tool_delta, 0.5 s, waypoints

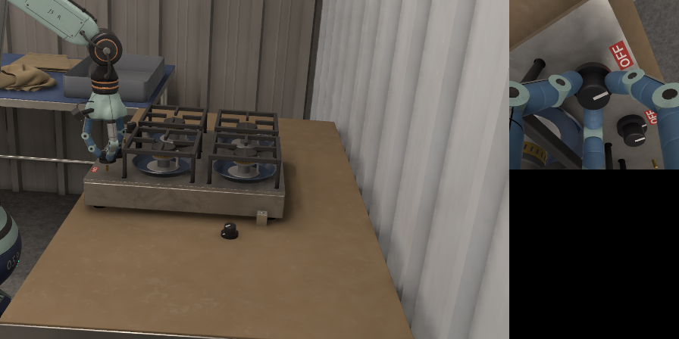R -314 530 1370, 0 100 1, -50 0 87, 22, tips 0 -20 146, 16 10 147, -17 9 147. Base. Camera 659, 3 37 93, 100 -7 0

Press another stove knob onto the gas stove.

R501501510496498499485t500511495i488492494m513491493 B501500500
